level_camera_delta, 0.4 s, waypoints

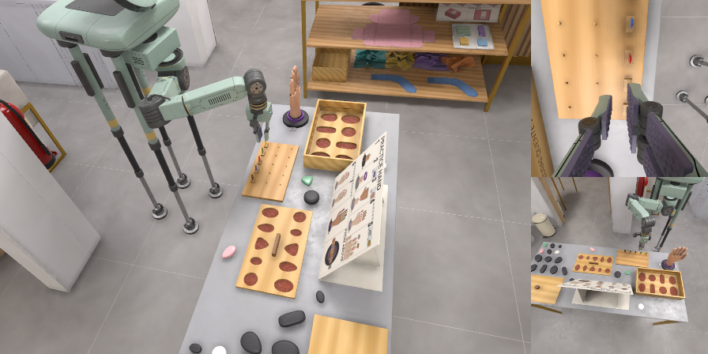R -107 997 1071, 1 100 0, -97 0 25, 16. Base. Camera 1125, -7 75 65, 100 10 0

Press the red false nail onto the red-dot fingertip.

R479551467500502500500 B500500500
